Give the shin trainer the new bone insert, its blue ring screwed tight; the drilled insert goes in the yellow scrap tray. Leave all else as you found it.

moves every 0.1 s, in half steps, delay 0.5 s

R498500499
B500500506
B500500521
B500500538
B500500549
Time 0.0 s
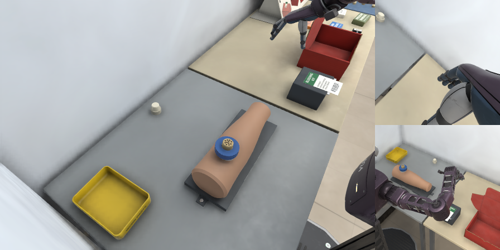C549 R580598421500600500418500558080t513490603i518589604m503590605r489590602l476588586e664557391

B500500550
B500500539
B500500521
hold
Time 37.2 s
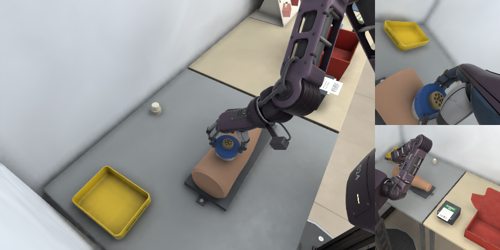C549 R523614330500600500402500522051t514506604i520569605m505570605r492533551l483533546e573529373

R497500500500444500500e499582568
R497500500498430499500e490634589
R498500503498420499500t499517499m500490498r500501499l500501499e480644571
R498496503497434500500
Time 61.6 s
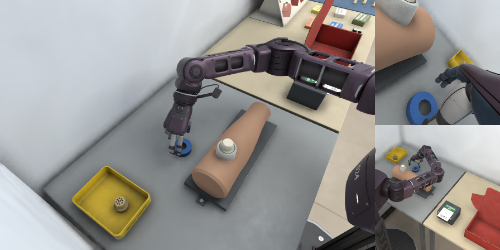C549 R496635350500600500463500407073t513496605i520582605m505582605r491534556l482532550e565593391

hold
R500498500
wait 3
R500518500t500502500i500499500m500499500
R498538503t500507501i500496501m500496500r500500498l500501499
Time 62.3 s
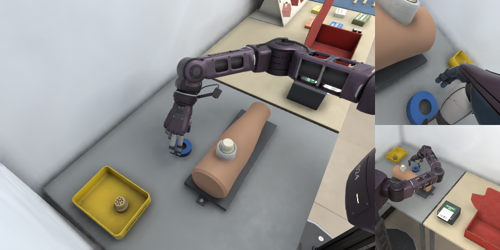C549 R496635350500600500463500407073t513496605i520582605m505582605r491534556l482532550e565593391

R498542503t500504500i500495500m500495500r501500500l500501500
R500532500t500503500m500495500l500500501
R501518498t500501499m500495500r500500501
Rt500502500i500497500m500495500e502496501
Rt500503500i500496500m500495500
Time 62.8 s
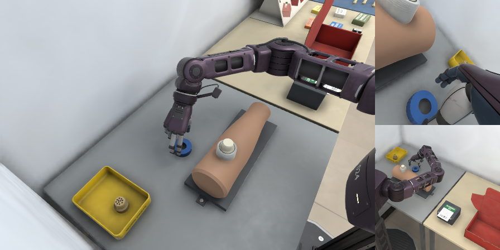C549 R496636350500600500463500407073t513497605i520582605m505582605r491534556l482532550e565594391

Rt500504500i500496500m501495500
Ri500496500m501495500
Rt500498500i500496500m500499500
Ri500496500
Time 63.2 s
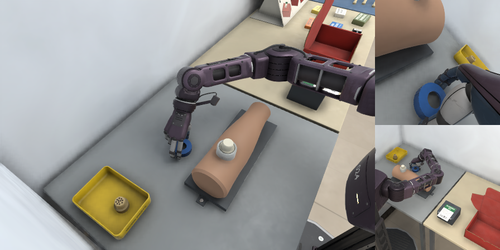C549 R496644351500600500463500407061t513502605i520577606m505575605r492533555l482533550e565597390

Ri500496500m500501500
Ri500495500
Rt500504500i500499500m500498500
Rt500511500i499497499m500494499r500501498l501501498
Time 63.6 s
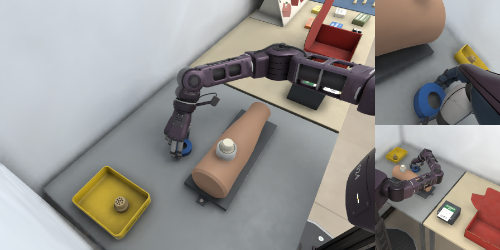C549 R496644351500600500463500407055t513504605i520572606m506571605r492533556l482533550e565597391

R500486497t501518499i499494499m500491498r500500497
R502464497i499492499l501500498
R512438489t501517499i499490499m500491498r500500498l500500498
R523418480r500500498l500500498
R535408472r500500498l500500498
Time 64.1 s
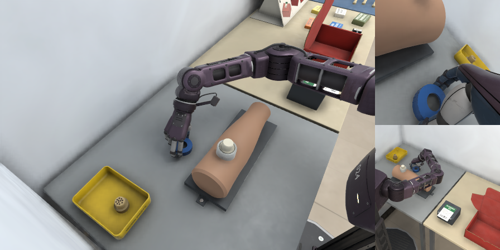C549 R496644351500600500463500407055t513502605i520569606m505570605r492534555l482533550e565597391

R542404467r500500498l500500498e518450519
R545406462e519448518
R548408462r500500498l500501498e514448514
R550408460e515438510
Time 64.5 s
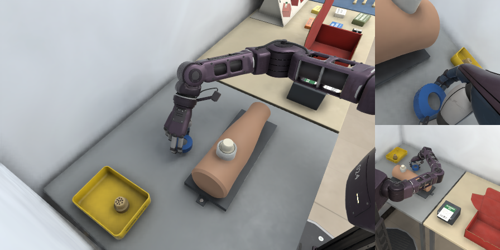C549 R497635350500600500463500407051t513505605i520569605m505569605r492534552l482533547e566592393

R550408460498502499500e515434507
R555416457t500517499r500501499l500501499e515444504
R561430452e518452504
R555476457
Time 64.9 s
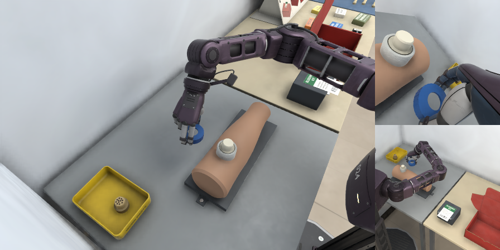C549 R506616343499600500463500407051t513504605i520569605m505569605r492534550l482533545e570581396

R538534469
R518566484i500490499r500501499l500500499
R505564494
R501540496
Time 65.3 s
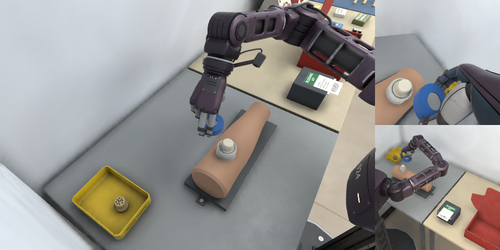C549 R516598335500600500462500407051t513504605i520569605m505569605r492534548l482535544e574569397

R501518496
hold
R501500498
hold
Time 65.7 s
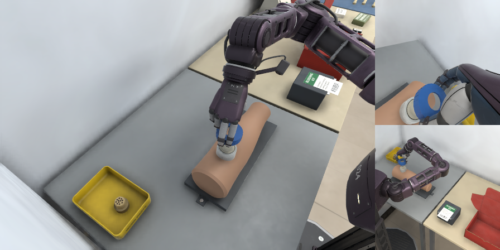C549 R523604330500600500462500407051t512504605i520568605m505569605r492535548l482535543e575574399

hold
R501502498
R500506500
R500510500
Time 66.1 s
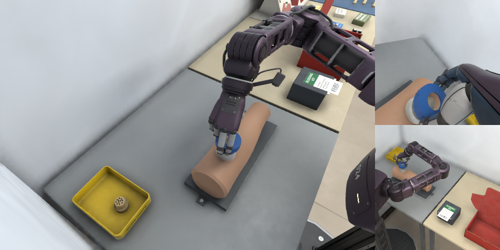C549 R523608330500600500462500407051t512504605i521568605m506569605r492535547l481535543e575575399

R501512498
R502512497t502517499m499491499r499501499
R501512498
R500510497
R500510497
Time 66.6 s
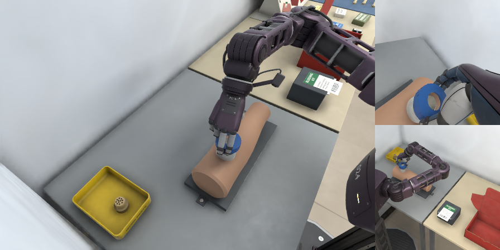C549 R523609330500600499462499407051t512504605i521568605m506569605r492535547l481535543e575576399

R500512497
R501512498
R501508498
hold
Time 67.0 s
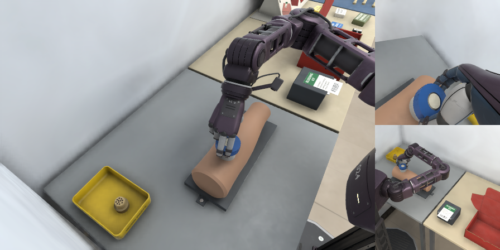C549 R523612330500600499462500407051t513504605i521568605m505568605r491536547l481535542e576577399

R501500498
hold
hold
hold
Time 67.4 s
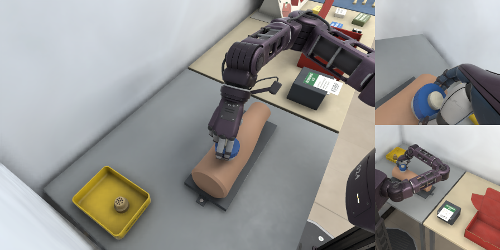C549 R523614330500600500462499407051t513504605i521568605m505568605r491536547l481535542e576578400

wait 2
R500500500501546498500t500517499i498490499m500491498
R498502499501590498500
R500502500502608501500
R499502502502612501500
R499500502500614500500e467456474
R500500500499616502500e452416451
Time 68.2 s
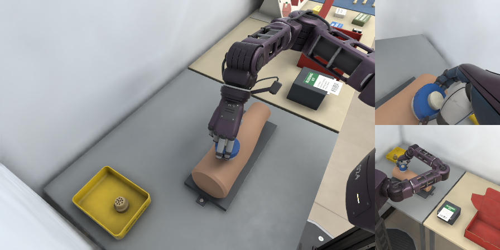C549 R523614330501600500452500412051t513504605i520568605m505568605r491536547l481535542e577577400

R500502500502616501500e440386424
R500502500503616500500e439364393
R500500500503618500500e449360365
R502500501503618500500e463378353
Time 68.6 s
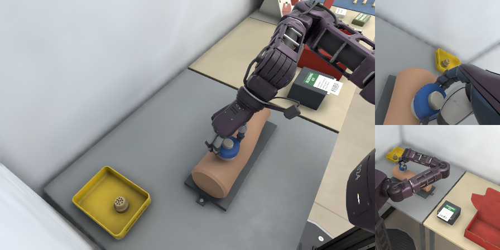C549 R523614330501600500404501472051t513504605i520568605m505568605r491536547l481535542e575570398

R502500501503618500500e475404352
R502500501501616498500t501515499i500492499m500493499e485422352
R501500498502580501500t500506500i500497500m500497500e496450392
R501500498502532501500t500499500i500501500m500501500e505474445
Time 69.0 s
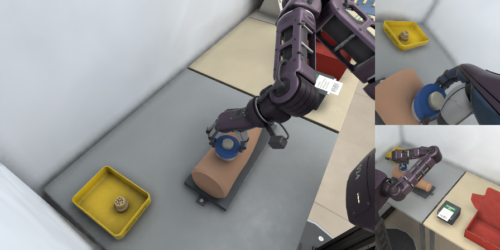C549 R523614331500600499415501552051t512504604i519568605m505568605r491536547l481535542e564544378

R501500498500468500500t501497500i499503500m500503500
R501500498500416500500t501496500i499505500m500504500e530486539
R501500498500390500500t500497500i500504500m500504500e537498575
R502498497500384500500t500499500i500506500m500505500r500500501l500500501e536530615
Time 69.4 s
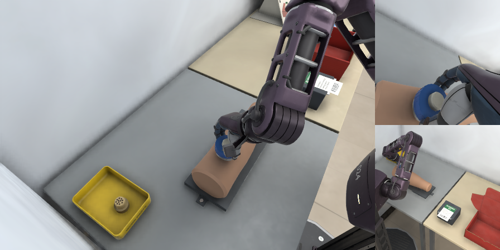C549 R523614331500600500473500596052t511503604i520568605m505568605r491536547l481535542e560528351

R500498497498384499500t501502500m500504500r500499503l500499503
R500500500500384500500i500503500r500498506l501498505
R501500498499384502500r500499504l501499503e560534591
R502500497500384500500l501498503
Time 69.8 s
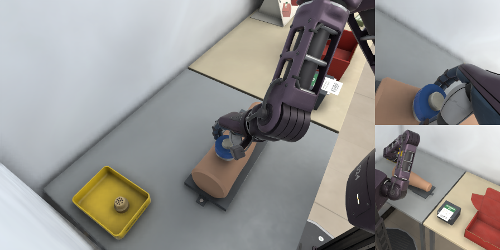C549 R523614331500600500433500574060t512499604i519572605m505572605r491536547l481535542e566526357

R500498497500404500500r500500502l501499502
R500498497499426502500
R498498496499440502500l500500501e513496503
R497496498499444502500t500504500i501498500m500498500r500499502l500501502e505534529
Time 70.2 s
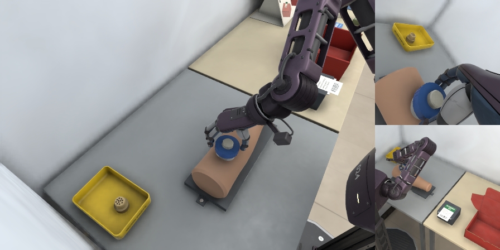C549 R524614331501600500401501512063t512501604i519577605m505576605r491534551l482533546e573532376

R497498498499438502500t500507500i501495500m500495500e498592567
R500500500500426500500e487632577
R502500501500422500500t500501500i500495500m500495500
R501500498500444500500i500499500m500495500
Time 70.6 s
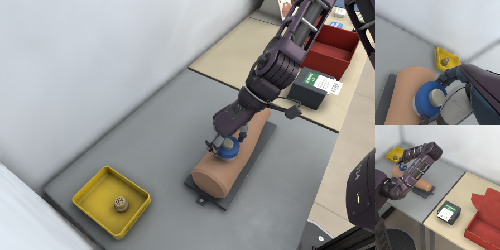C549 R524614331501600501416501446063t512501604i519577605m505576605r491534553l482532549e582533384

R502500494500472500500t500506500i499496500m500497500l500500499
R502500497500494500500t500514500i499493500m500495499r500501498l500500498
R504500498500504500500t501519499i499491500m500493499r500500497
R501500498500530500500l501500498
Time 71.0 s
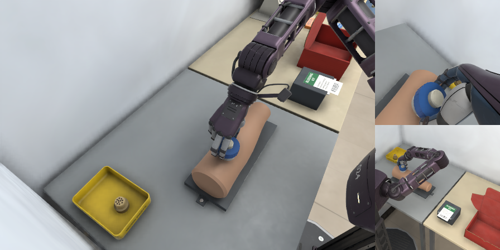C549 R523614331500600500451500413054t513506604i520574605m505572605r491533555l482533550e579554396

R501500498500558500500t502517498i500490499m501491498r500500498l501500498
R502500497502574501500r500500498
R502500497501574498500r500500498l500500498
R502500497500572500500e501464480
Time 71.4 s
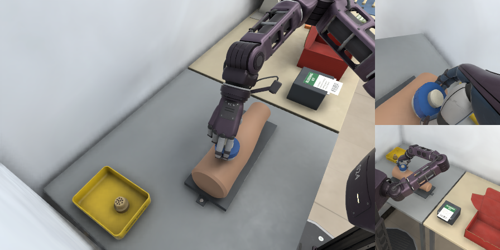C549 R523614331500600500460500408051t512508605i520572605m505571605r491534553l482533549e578557397

R502500497500572500500t504518498r500500498l500500498e489512501
R501500498500584500500
R500500497500602500500t506517498m499491499r500501498l500501498
R499500494502614501500
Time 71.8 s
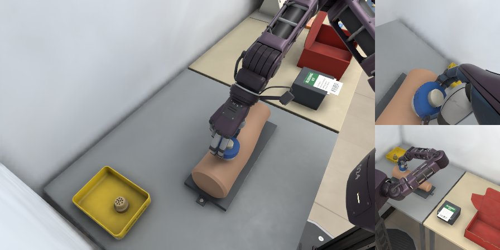C549 R524614331500600500424501436051t511508604i521572605m505571605r492533551l482533546e582544392

R499500494502618501500e432446400
R499500494502616501500e446412360
R499500494503618500500i499491500r500501499l500501499e460410341
R498498496503618500500e469442355
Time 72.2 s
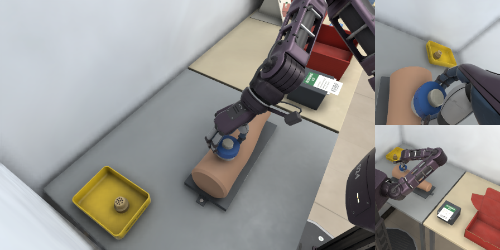C549 R524614331501600499400501490051t512508604i521572605m505571605r492534549l482534544e576544389

R497498498503616500500t503517499i499492500m500493499e471474382
R497500498503584500500t502508500i500497500m500497500
Rt501500500i500501500m500501500r500499501l500499501
R497500498500474500500t501498500i500503500m500503500e510490503
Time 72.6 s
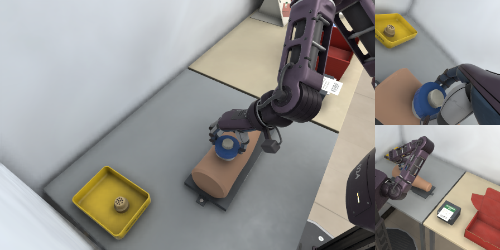C549 R524614331500600499419501559051t512507604i520571605m504570605r492534548l482534544e567534373

R498500499500422500500t502496500i500505500m500504500
R501498498500394500500t501496500i500505500m501506500r500500502l501499502
R501500498500384500500t500497500i500503500m501504500l501498502e534526614
R501500498500384500500t500499500r500500504l501499504
